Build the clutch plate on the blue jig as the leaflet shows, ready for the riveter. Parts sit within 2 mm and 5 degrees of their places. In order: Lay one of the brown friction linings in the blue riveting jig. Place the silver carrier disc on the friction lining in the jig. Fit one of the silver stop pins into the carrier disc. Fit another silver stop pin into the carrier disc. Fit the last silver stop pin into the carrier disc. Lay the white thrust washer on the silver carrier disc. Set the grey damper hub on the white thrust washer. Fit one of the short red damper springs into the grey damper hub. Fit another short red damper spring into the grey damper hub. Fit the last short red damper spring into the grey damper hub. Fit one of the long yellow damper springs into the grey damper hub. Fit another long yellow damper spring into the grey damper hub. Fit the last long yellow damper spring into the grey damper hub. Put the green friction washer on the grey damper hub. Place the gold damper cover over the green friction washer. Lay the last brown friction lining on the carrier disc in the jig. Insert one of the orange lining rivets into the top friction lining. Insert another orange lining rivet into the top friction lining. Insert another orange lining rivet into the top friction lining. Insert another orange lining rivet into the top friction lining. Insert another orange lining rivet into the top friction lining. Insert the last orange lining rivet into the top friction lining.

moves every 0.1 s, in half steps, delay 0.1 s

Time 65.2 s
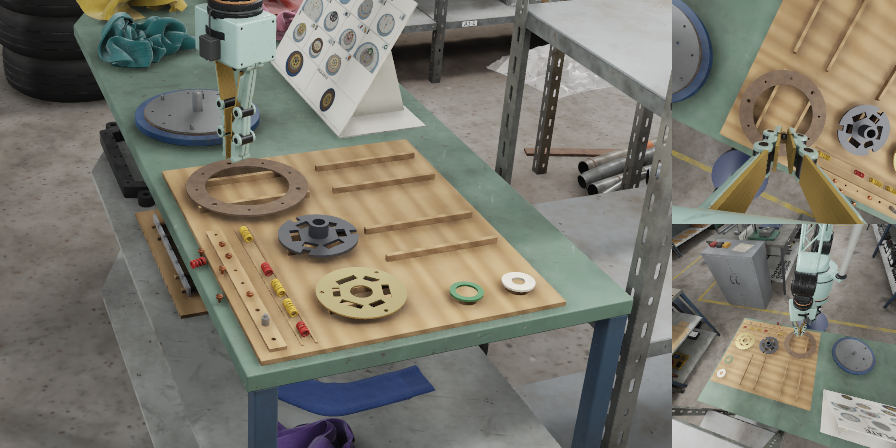C529 R462699670500600498566499425010e398518646

R482498613
R482496613
R479496614
R479498614
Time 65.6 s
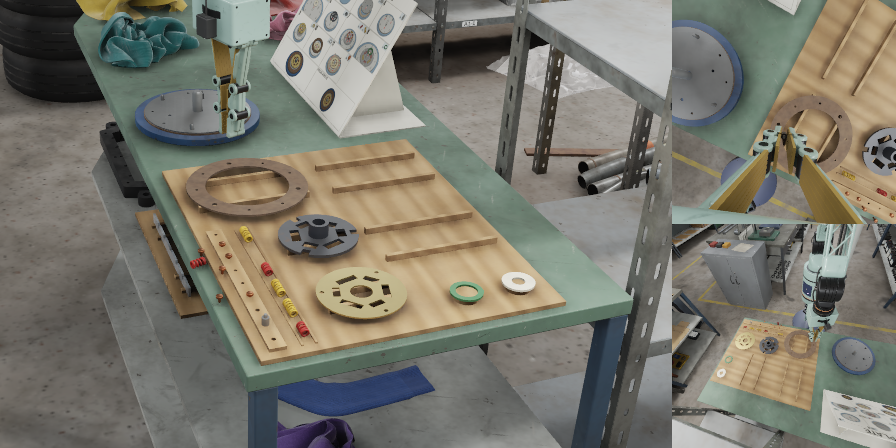C529 R458698693500600498566499425010e395520659

R481500615
R482500613
R480498612
R480496612
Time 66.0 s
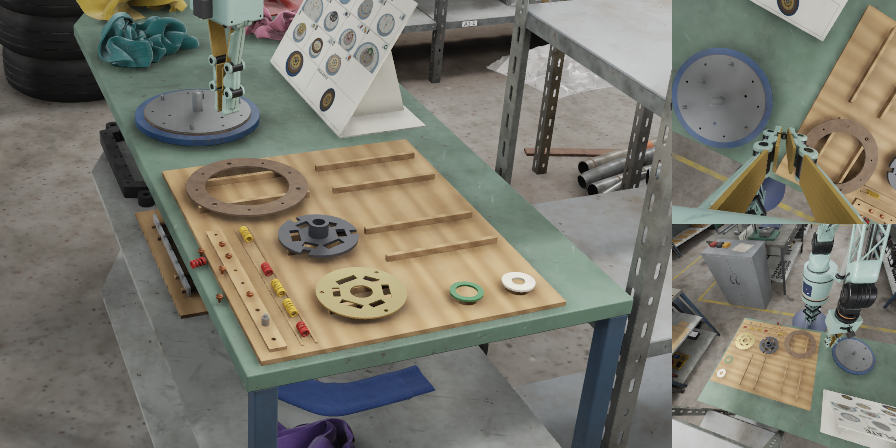C529 R454698717500600498566499425010e391523673

R483500609
R485506595
R487516577
R492536551
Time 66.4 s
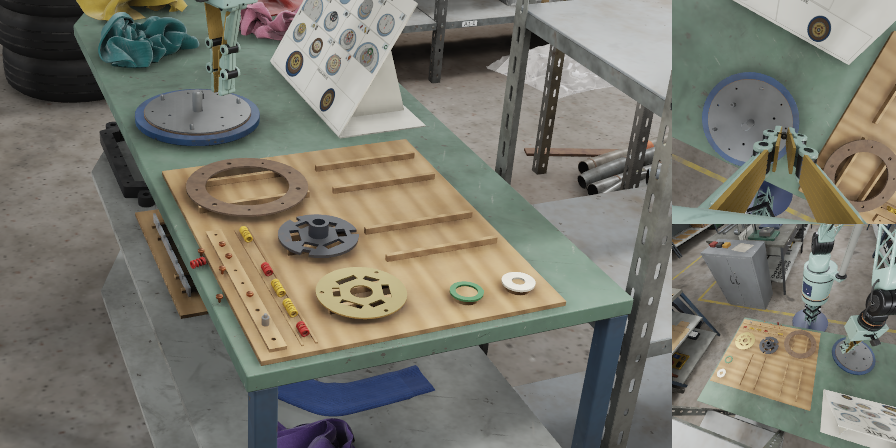C529 R450699739500600498566499425010e388529687

R496552532
R499552514
R501540504
R500520498
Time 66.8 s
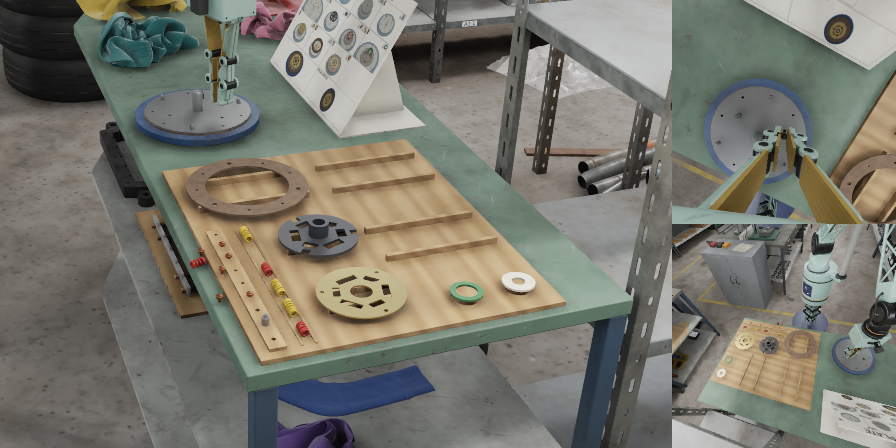C529 R449708744499600499566500425010e391535692

hold
R500500498
hold
hold
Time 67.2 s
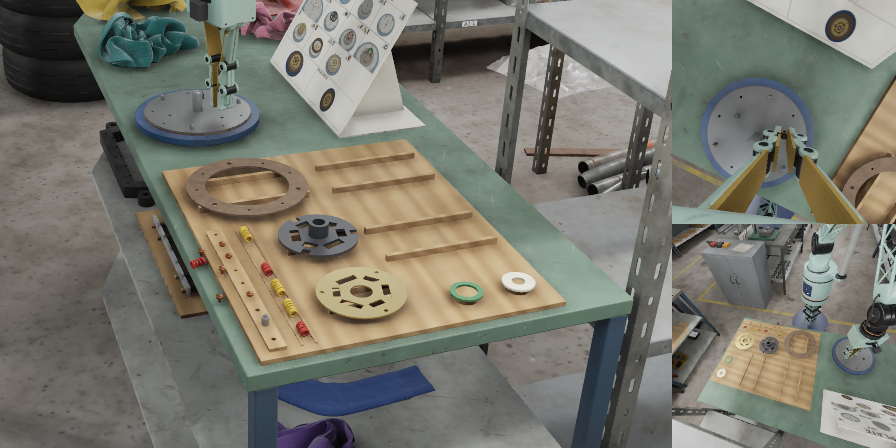C529 R449709743500600500566500425010e392536692

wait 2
R500508500
R500518498
R500522498
R500518500
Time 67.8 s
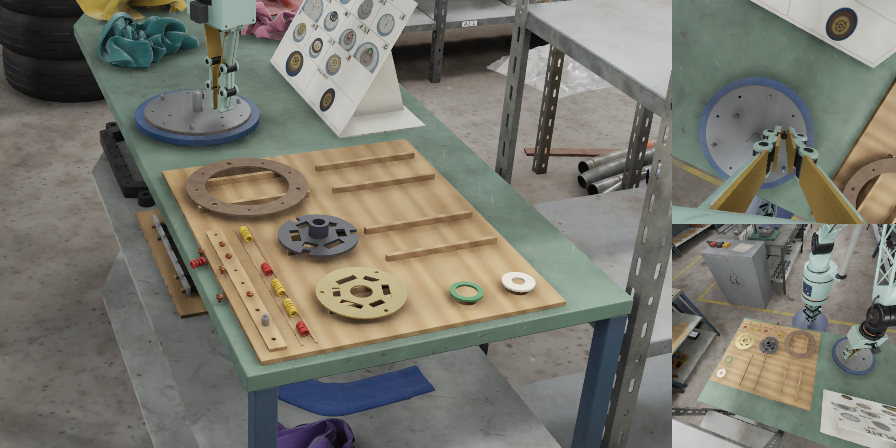C529 R449712743500600500566500425010e393537693

R500512500
R500510500500500498500
R500506500
hold
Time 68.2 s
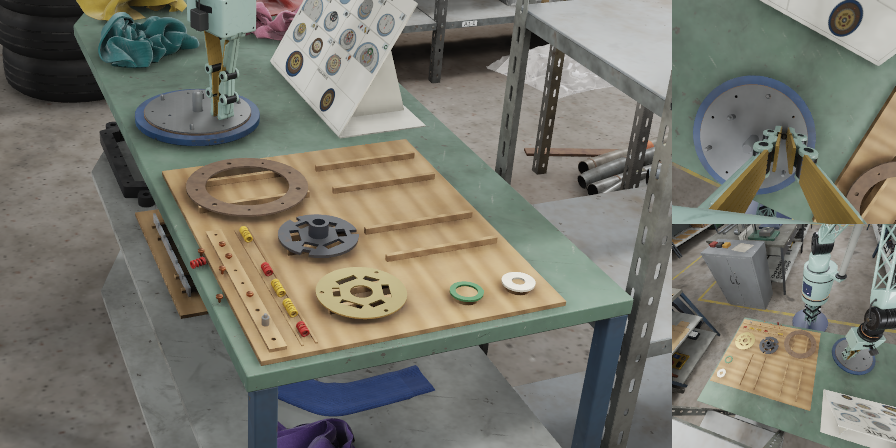C529 R450714743500600500566500425010e393538693

hold
R500500500500500500510
R500500500500500500506
hold
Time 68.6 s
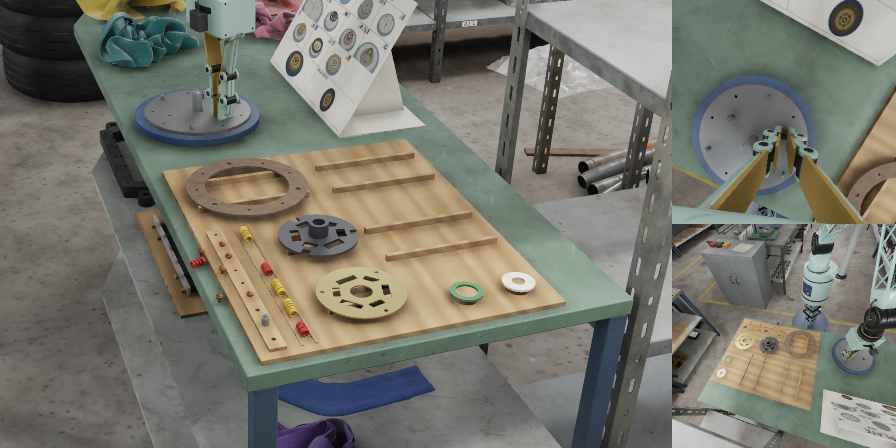C529 R449714743500600500566500425010e393538694

hold
hold
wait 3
R500486500500500500504
R500468498
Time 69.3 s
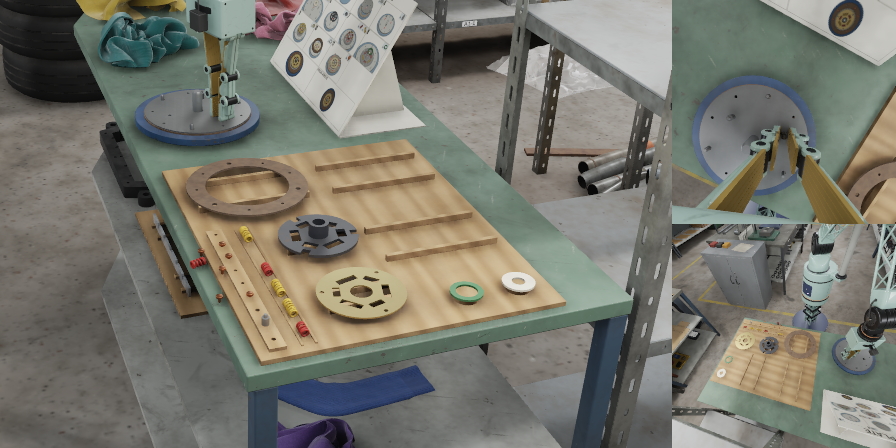C529 R449714743500600500566500425016e393538694

R502444490
R504430480
R508436461
R510452441
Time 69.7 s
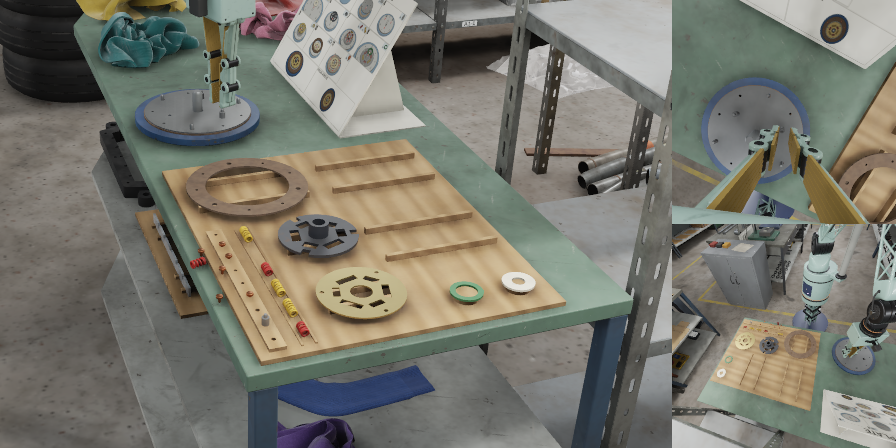C529 R450702740501600501566500425020e389529687

R516476418
R520490400
R522500390
R521502386
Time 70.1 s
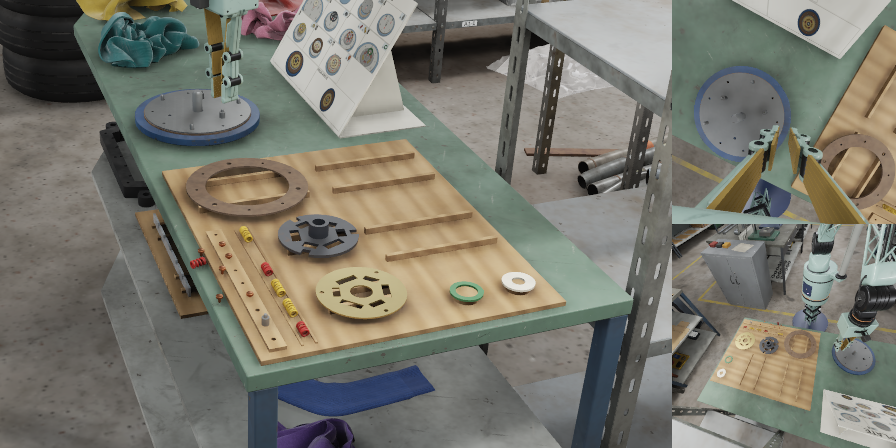C529 R453698725501600501566500425020e389525678

R521504386
R523504386
R522502388
R521502386
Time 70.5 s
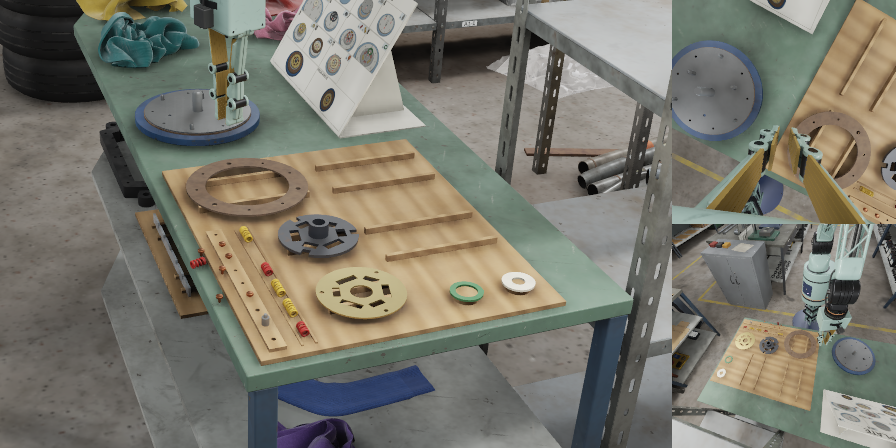C529 R457698702501600502566501425020e393521664

R521504386
R521504386
R522504388
R522502388
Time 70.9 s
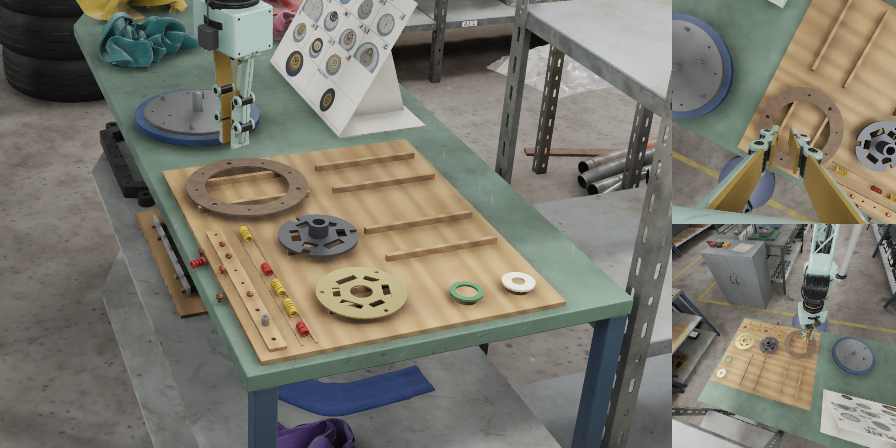C529 R461699678500600502566501425020e397519651

R522504388
R523502386
R523504386
R521504386
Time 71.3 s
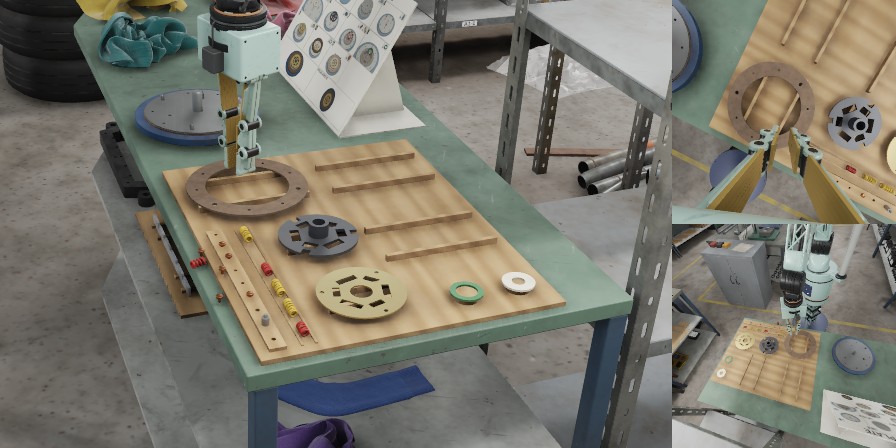C529 R466700655500600502566501425020e401518637

R520504388
R521504386
R523504386
R523504386
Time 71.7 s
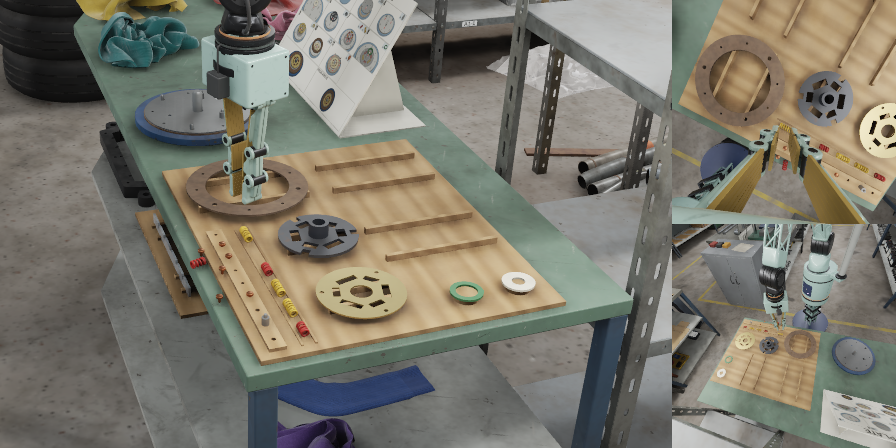C529 R470700632500600502566501425020e403518623

R522504388
R523502386
R523504386
R523504386
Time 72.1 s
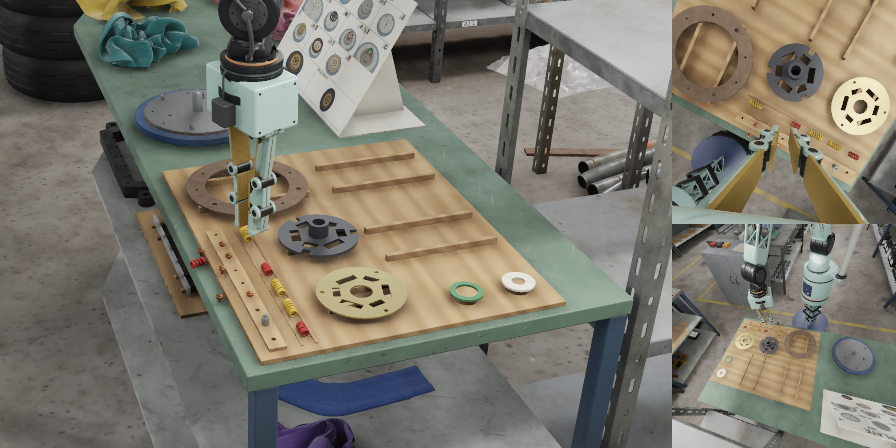C529 R475701605500600502566501425020e407520605

R523504386
R522504388
R520504400
R519508414
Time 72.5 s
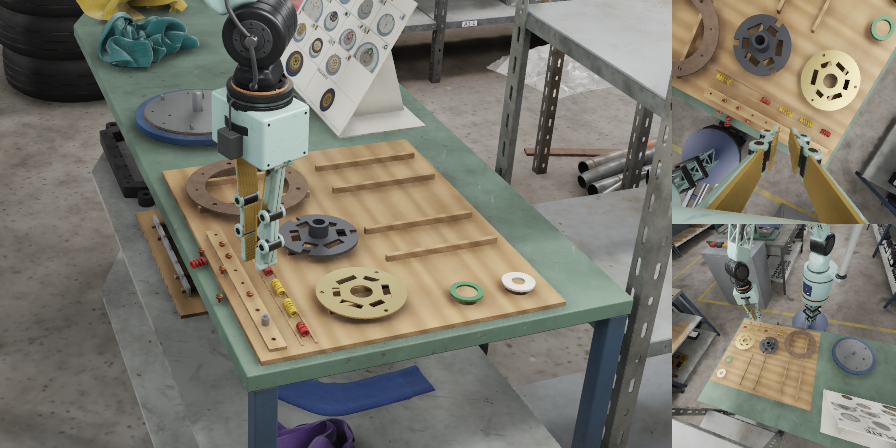C529 R478702585500600502566501425020e408523595

R512522439
R509536463
R505542485
R503536496
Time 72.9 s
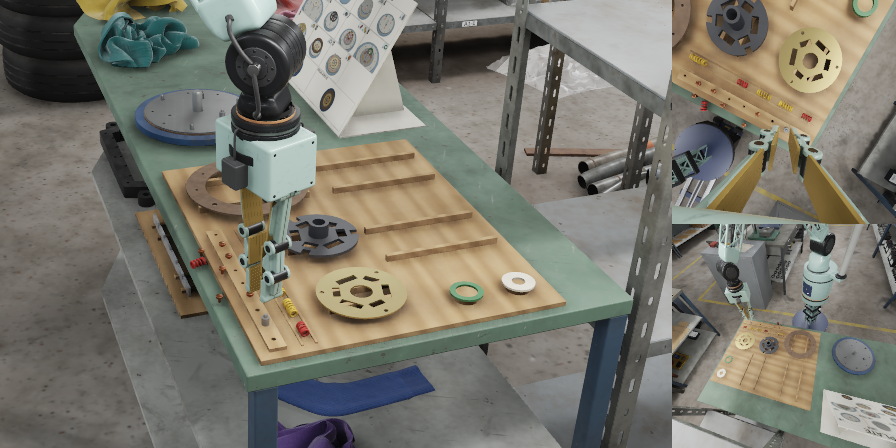C529 R481706571500600502566501425020e411527586

R500522500
hold
hold
hold
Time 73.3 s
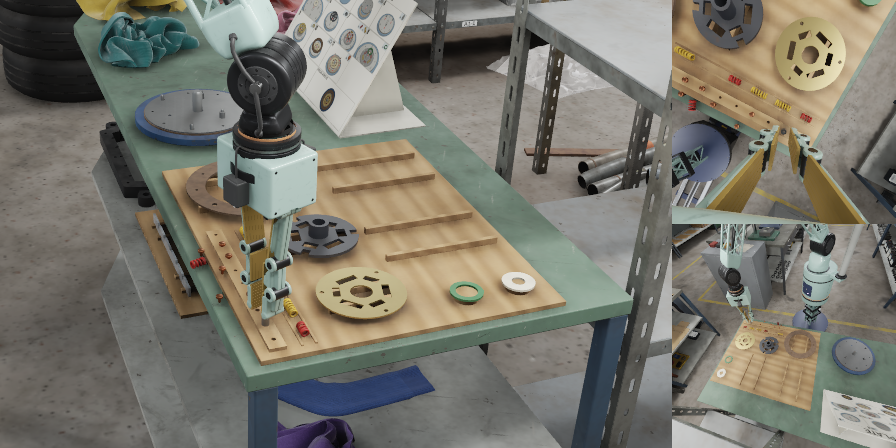C529 R481711571500600500566500425020e414530586

hold
R500508502
R500516502
R502526502
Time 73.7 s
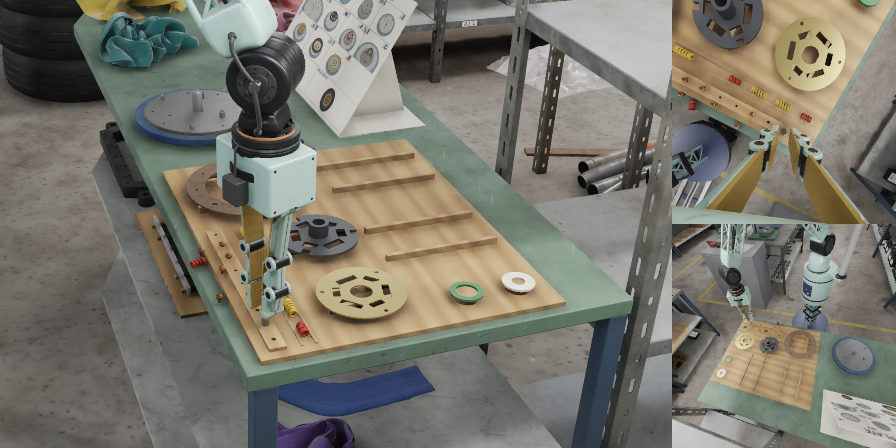C529 R481711571500600500566500425020e414530586

R502528500
R500524500
R500516500
R500506500
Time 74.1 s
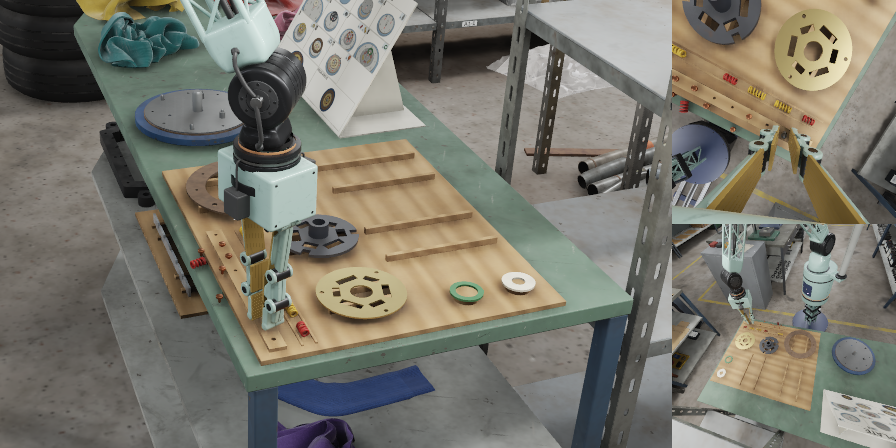C529 R481716571500600500566500425020e417533585

hold
hold
hold
R500500500500500500480
hold
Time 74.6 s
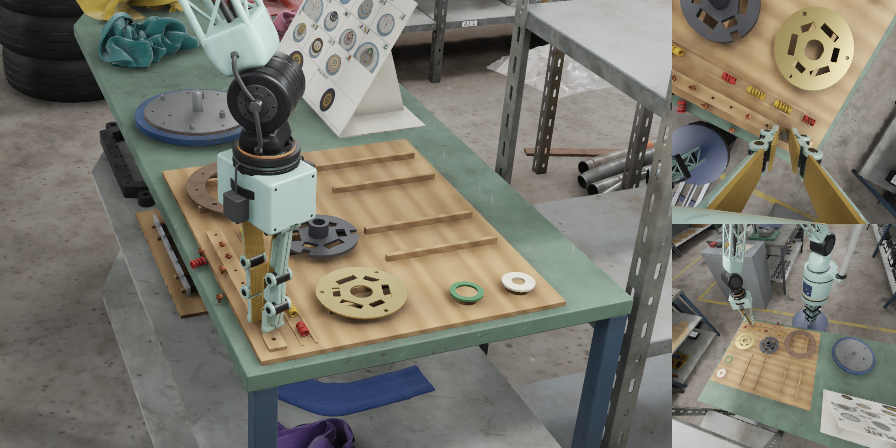C529 R481717571500600500566500425020e418534585

hold
hold
hold
hold
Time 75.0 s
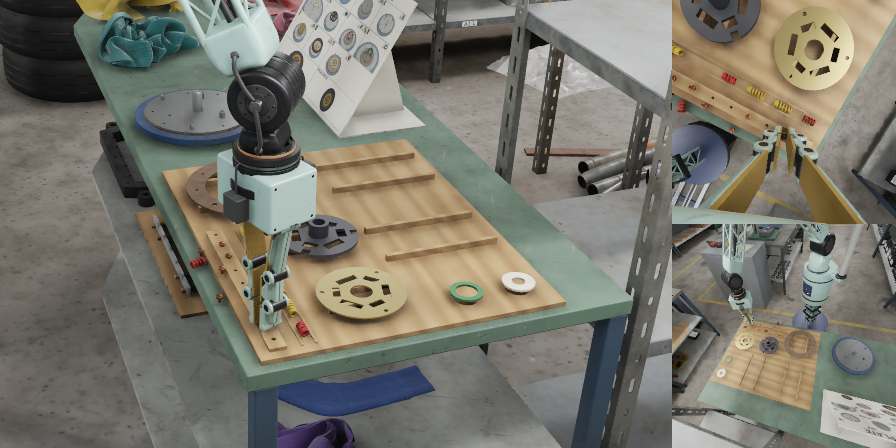C529 R481717571500600500566500425010e418534585

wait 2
R500486500
R500470500
R497446505
R496436511
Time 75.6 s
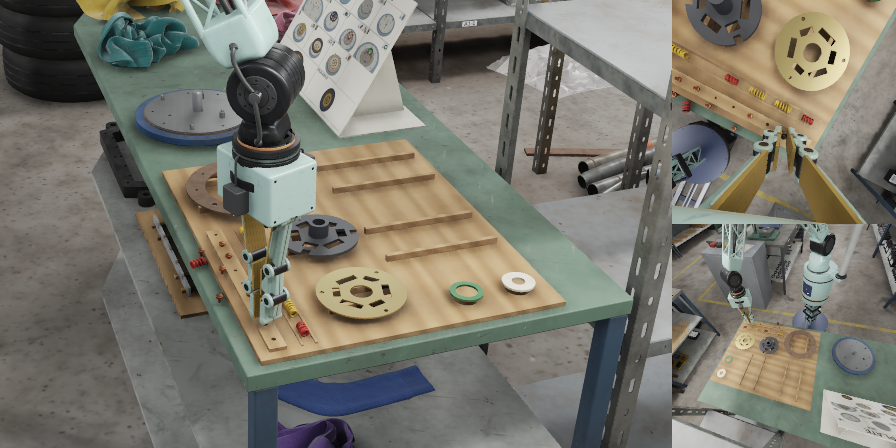C529 R481713571501600500566499425010e416532586

R490442529
R484460548
R475480573
R467490593
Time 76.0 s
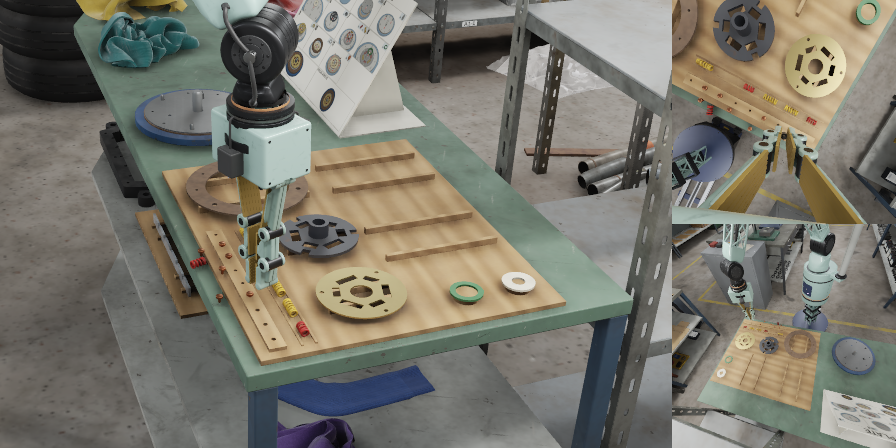C529 R479702578501600500566499425010e409524590

R465496605
R464496609
R462496609
R462498609
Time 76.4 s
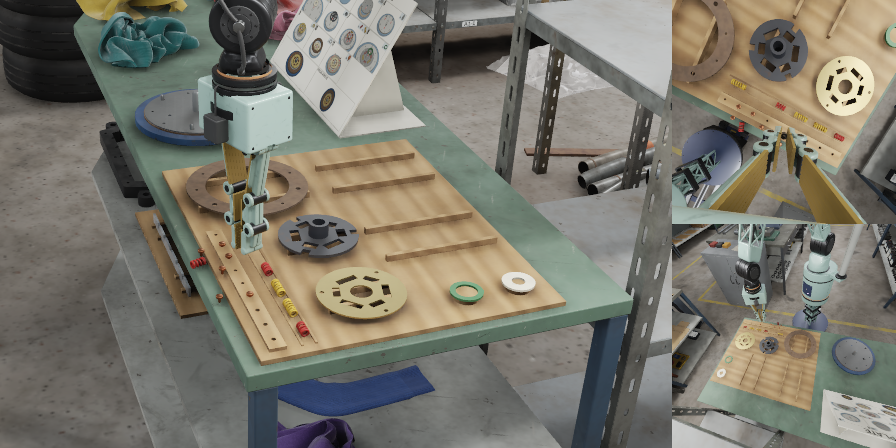C529 R472701600501600498566498425010e405519603

R462498609
R464498609
R464498609
R464496609
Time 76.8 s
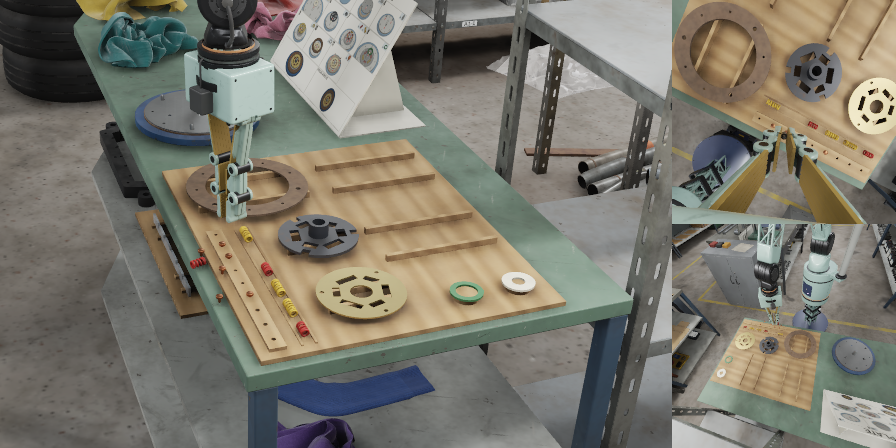C529 R464701622501600498566498425010e402516617

R464496609
R464496609
R462498609
R462498609
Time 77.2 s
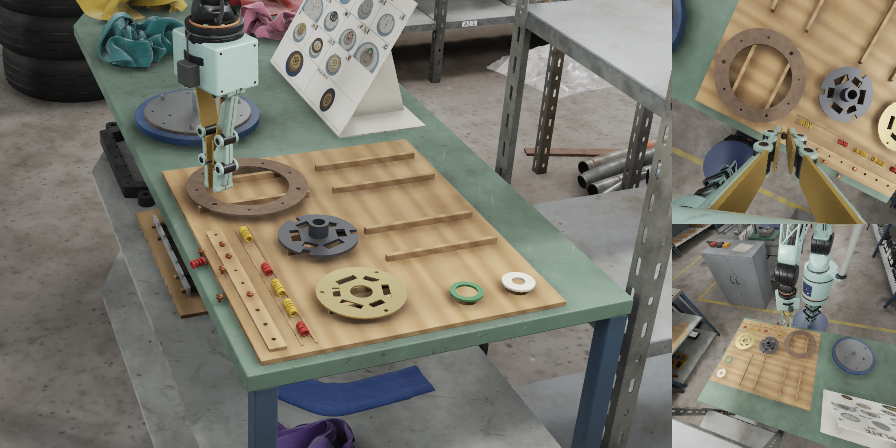C529 R457700645501600498566498425010e397514631

R462498609
R464498609
R464498609
R464498611
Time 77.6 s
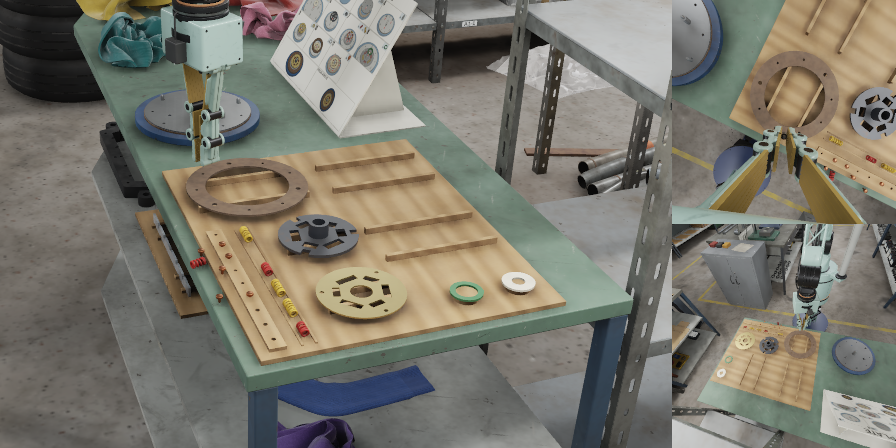C529 R449699667501600498566498425010e392514645

R464498611
R464498609
R464498609
R464498611
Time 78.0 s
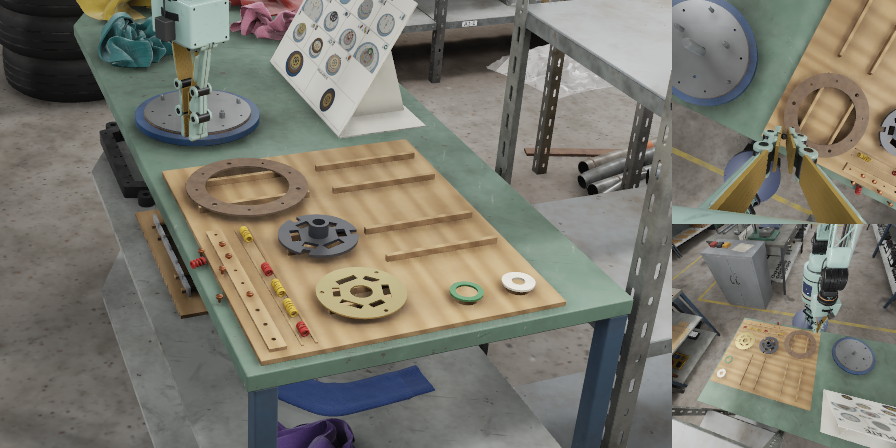C529 R441699692501600498566498425010e386514662

R464496611
R464498611
R464498611
R464498609
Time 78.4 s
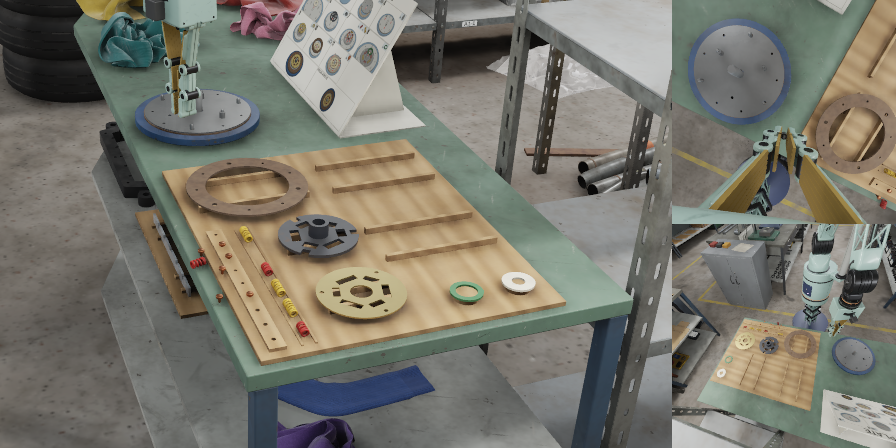C529 R433698715501600498566498425010e380517675

R464496609
R465498605
R469506594
R477516577
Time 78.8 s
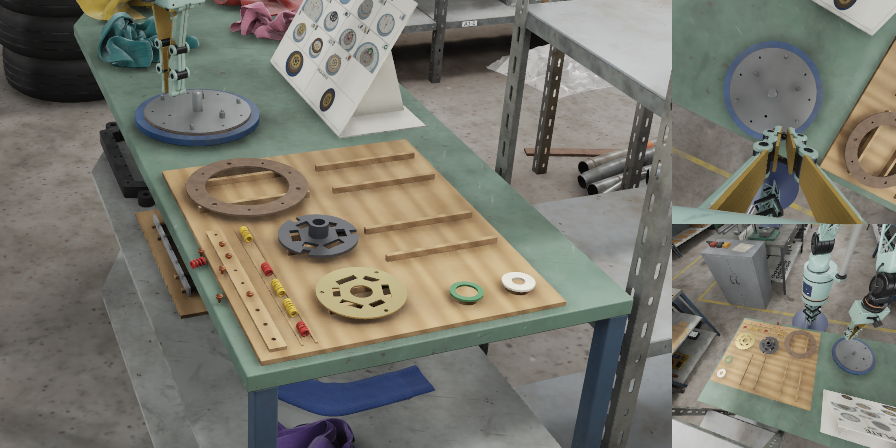C529 R427698734501600498566498425010e376519683

R484536552
R491552533
R497554516
R499540504
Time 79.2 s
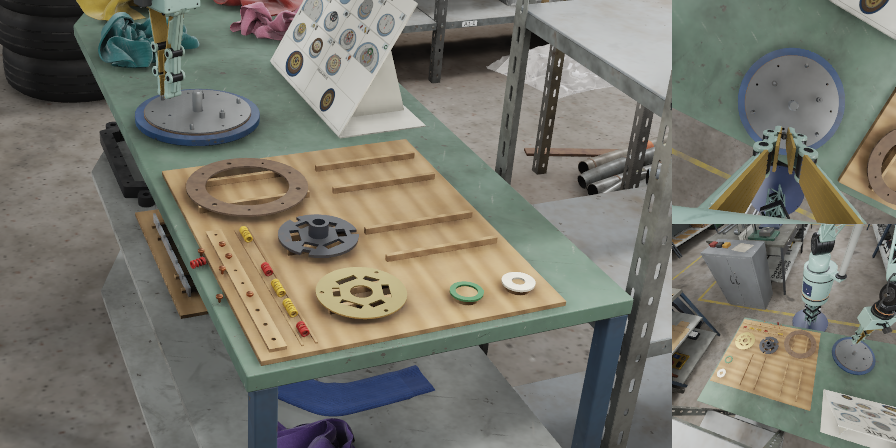C529 R424705744500600499566499425010e376524693

R500520500
R500508498
hold
R502500500
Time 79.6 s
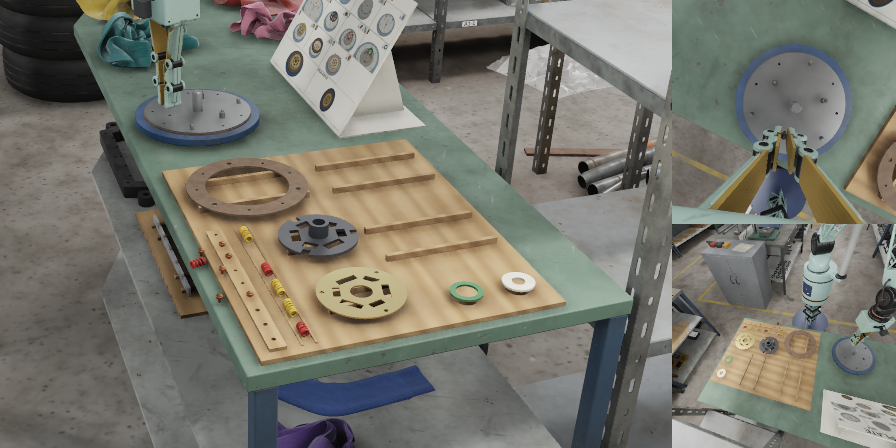C529 R423709744500600500566500425010e378527695

hold
hold
hold
R498510498
R499518496
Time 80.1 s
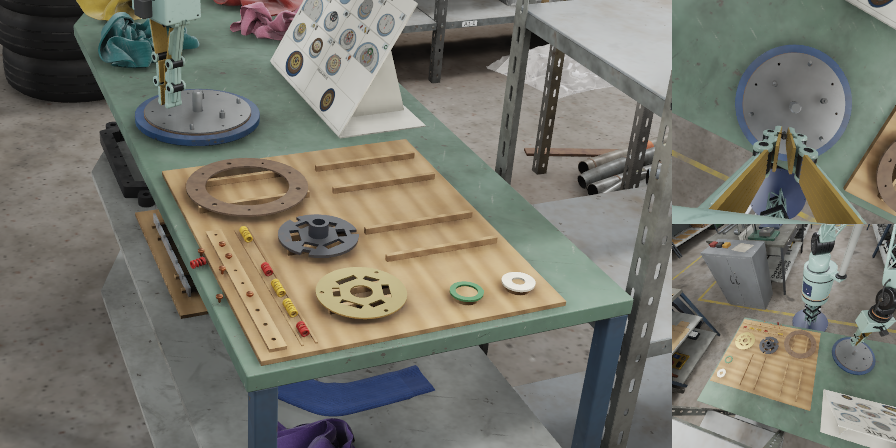C529 R424709744500600500566500425010e378527695

R500522498
R500516498
R500512500
R500510500
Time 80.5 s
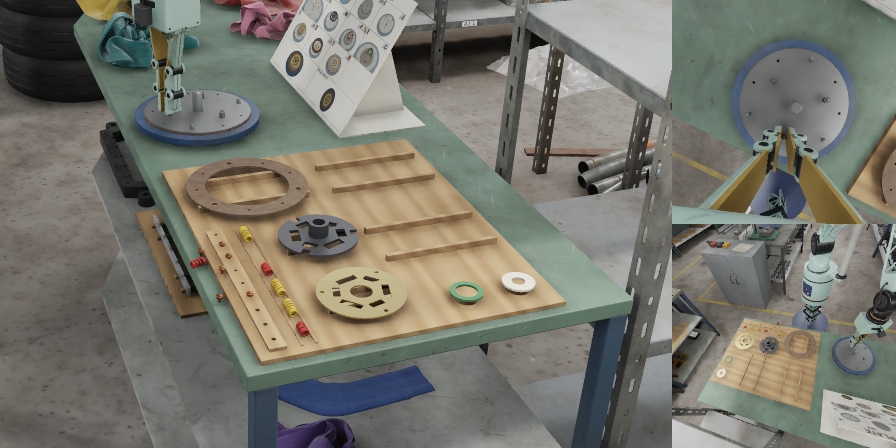C529 R424713743500600500566500425010e379530696

hold
hold
hold
R500502500500500500510
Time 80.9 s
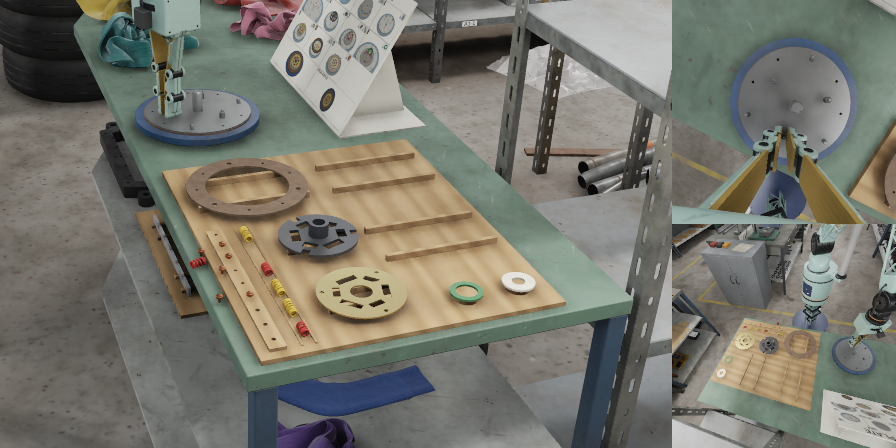C529 R423714743500600500566500425010e380530697

R500500500500500500506
hold
hold
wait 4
R500486500500500500540
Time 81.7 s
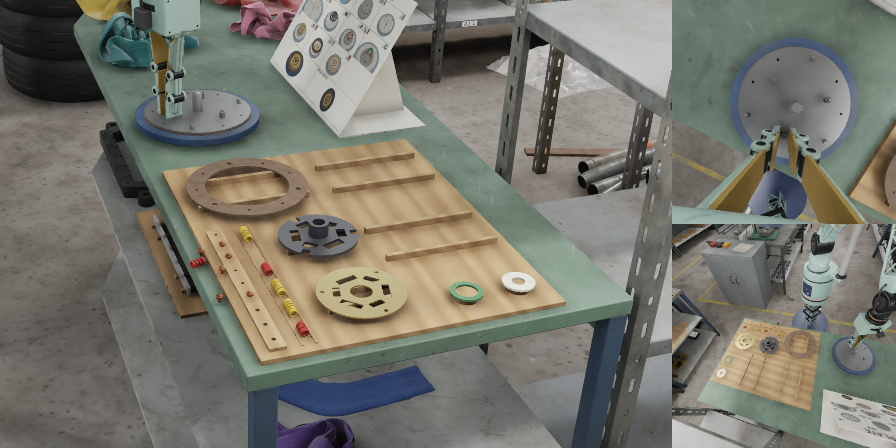C529 R423714743500600500566500425016e380530697

R502470498500500500540
R507444495500500500540
R514432489500500500540
R528436473500498500527
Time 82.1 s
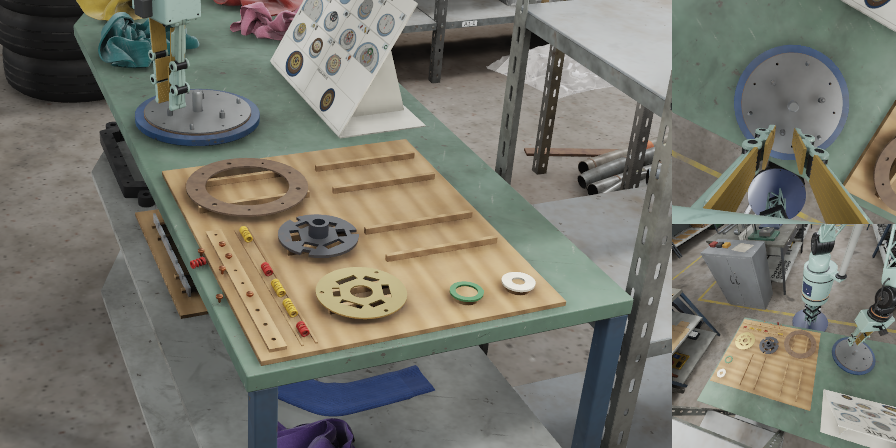C529 R424707743501600500566500425042e378527694

R543452460
R562474445
R576488434500498502500
R582500425500498500500
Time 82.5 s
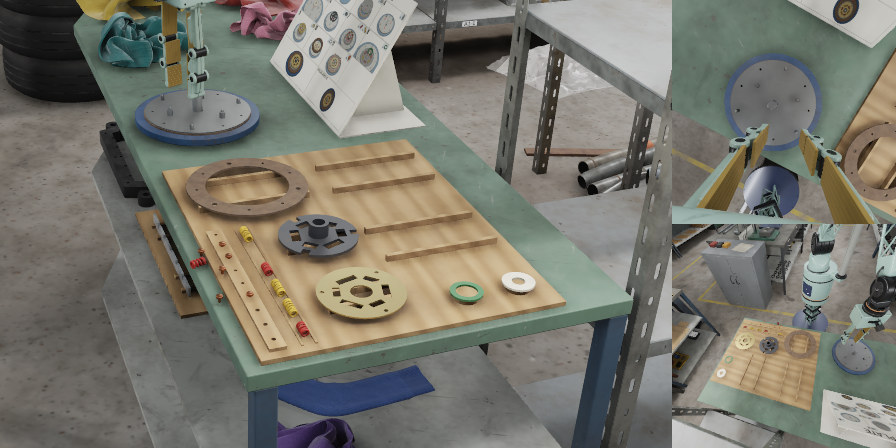C529 R434697734501600501567500426062e378521684

R585504421500498498500
R585502423498498498500
R587502423498498498500
R585502423498498498500
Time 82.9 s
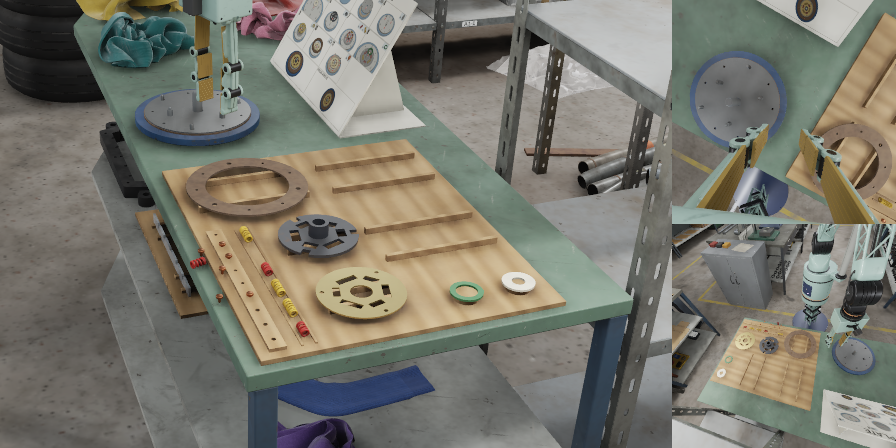C529 R452698718500600502568502427062e388522674

R585502421499496496500
R585502421
R585504423499498496500
R585502423499498496500
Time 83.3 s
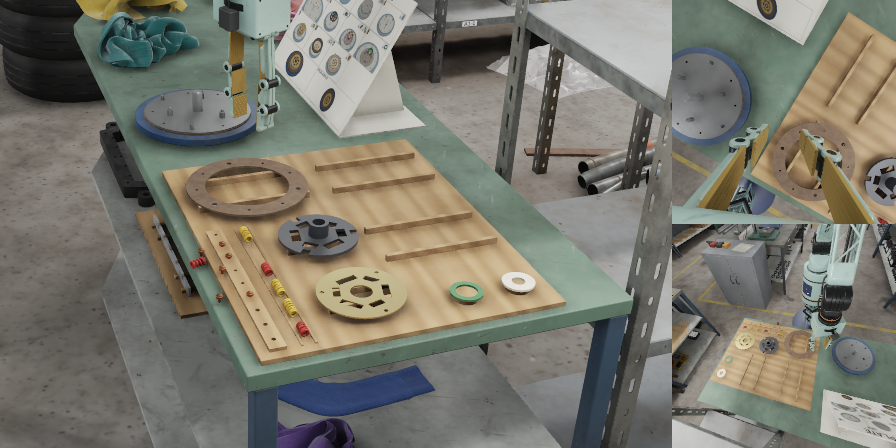C529 R469698702500600502570502428062e398525664

R585504423
R585502423499498496500
R585504423499498496500
R585502423499496496500
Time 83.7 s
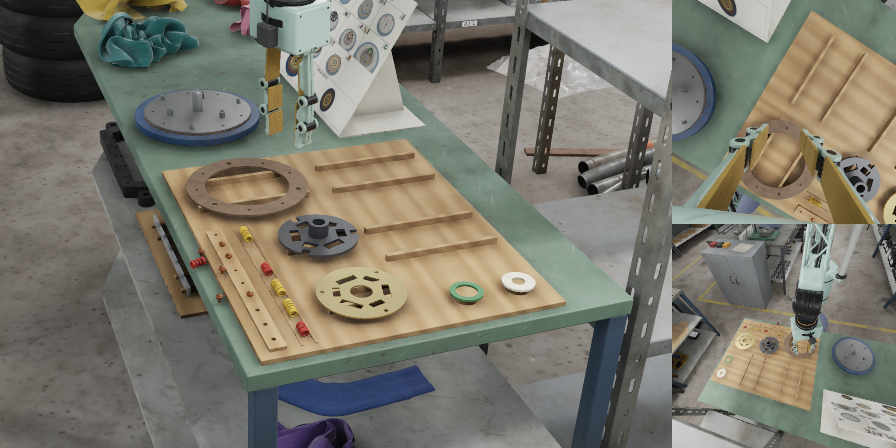C529 R486699686501600503571502430062e408529654

R585502423
R585504423499498496500
R585504423499498496500
R585502423499498496500
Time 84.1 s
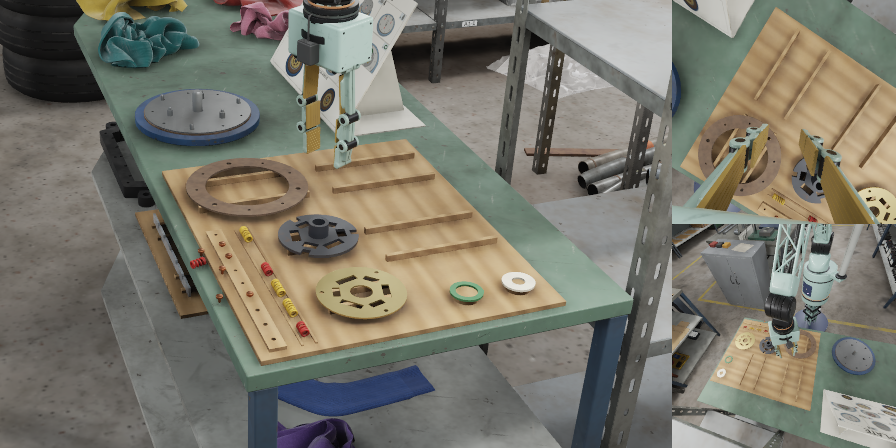C529 R504699670501600504573502431062e417535645

R585502423499498496500
R585502423499498496500
R584504425499498496500
R585504423499498496500
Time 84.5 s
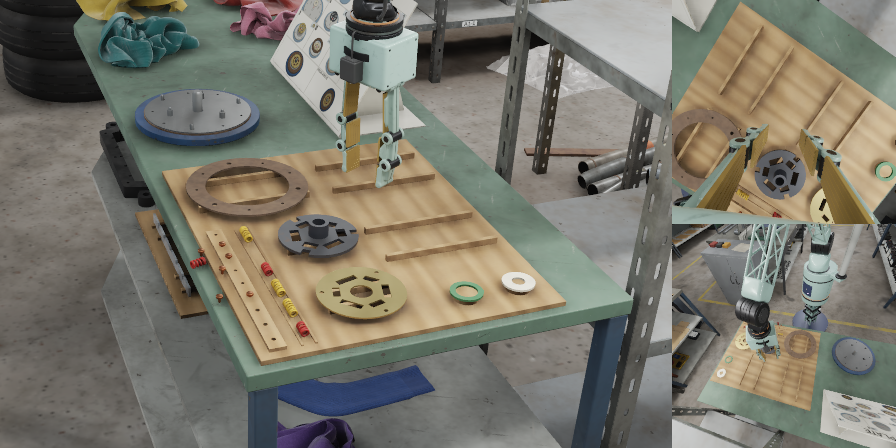C529 R521699653502600504574502432062e426543635

R585504423499498496500
R585504423501496496500
R587504423
R585504423499498494500
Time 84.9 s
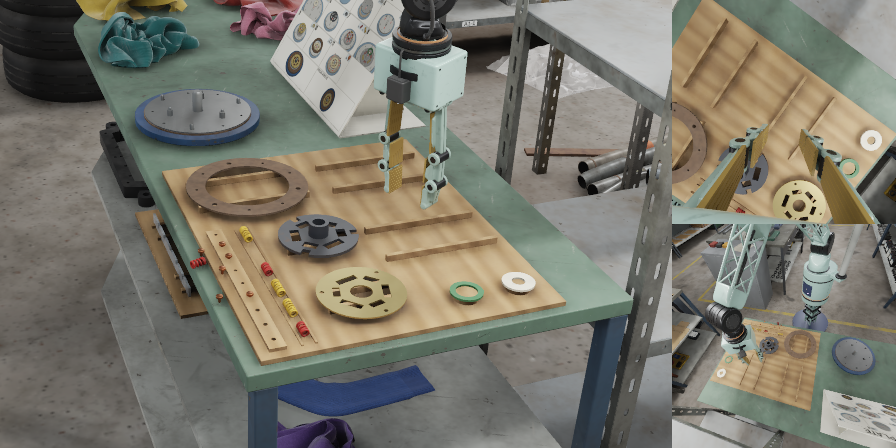C529 R538700637501600505575502434062e435553625

R584504425499498494500
R584502425
R586504425501498496500
R587504423501498496500
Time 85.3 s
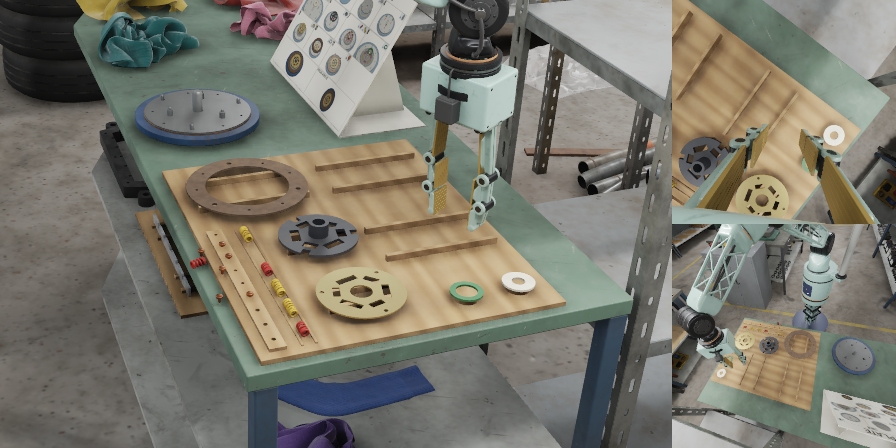C529 R556700621502600505576502435062e444567616

R586506425
R576508434499498494500
R566512446499498494500
R546522462
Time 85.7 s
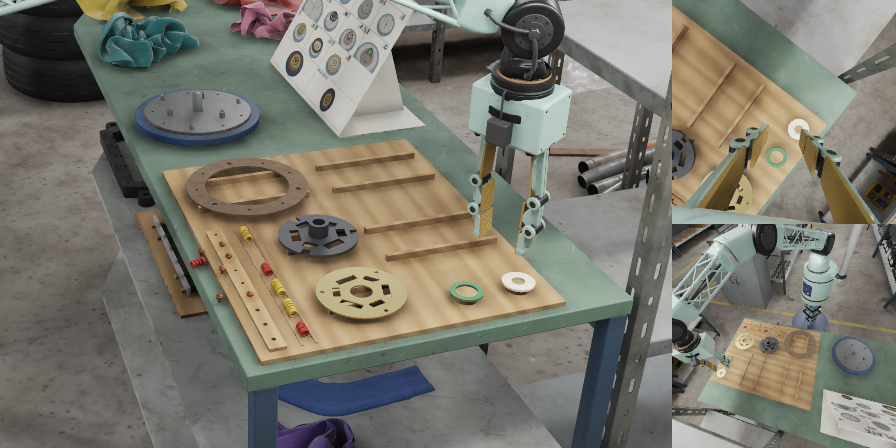C529 R573701605503600506578502437062e455593605

R531538478
R514542493
R506536499
R502520502
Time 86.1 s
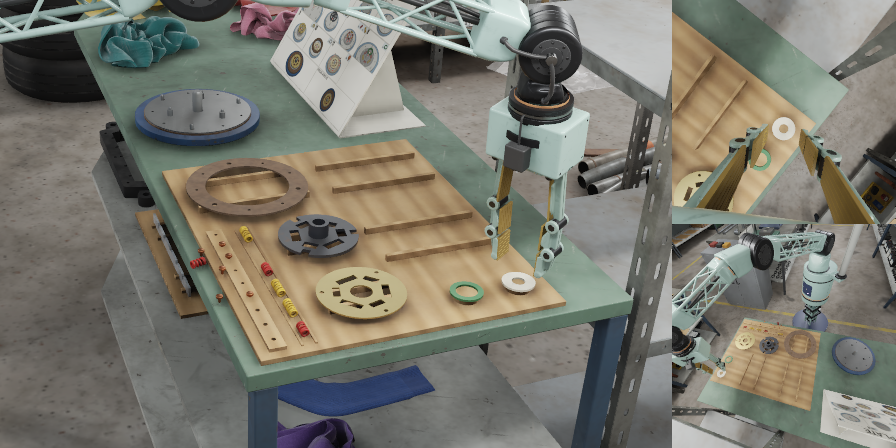C529 R577708602503600506578501437062e458602603

R502508502
hold
hold
hold
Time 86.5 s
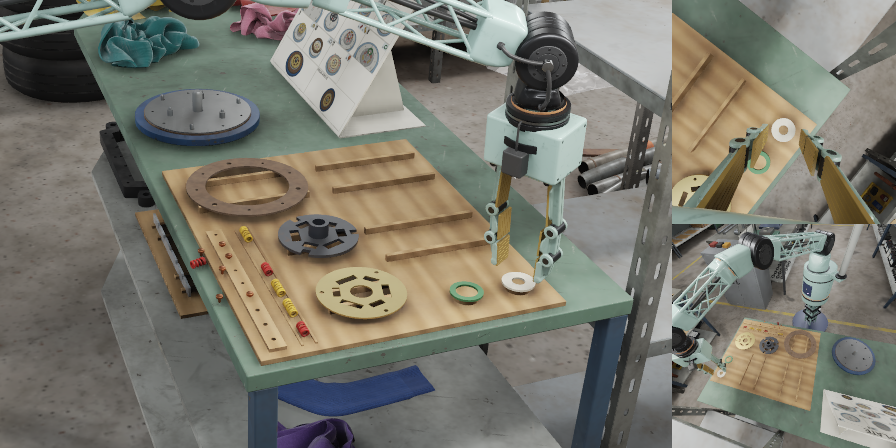C529 R577709602504600506578500437062e458602603

R502508502500498500500
R501516504
R501528506
R501530504
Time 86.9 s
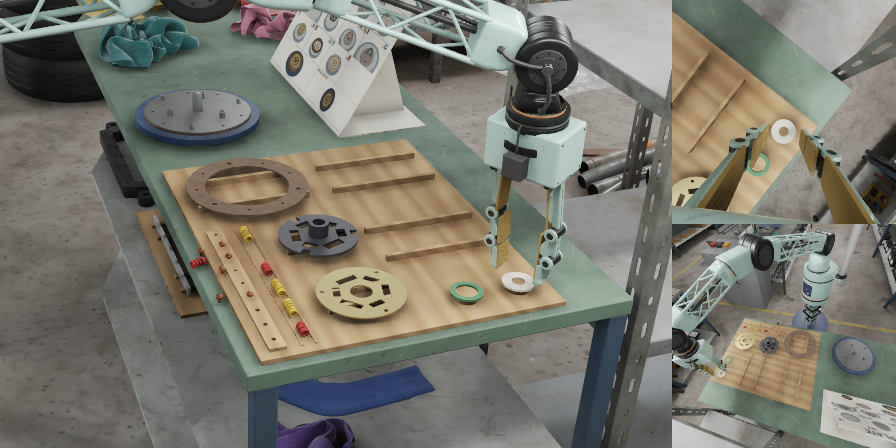C529 R577712603504600506578500438062e458603604

R502524502
R502518502
hold
R500504500
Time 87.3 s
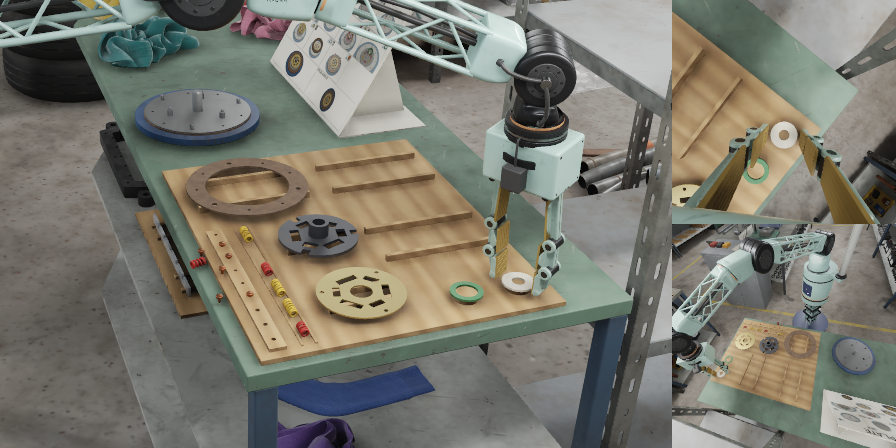C529 R577716603504600506578500438062e459606604

hold
hold
R500500500500500500460
R500500500500500500460
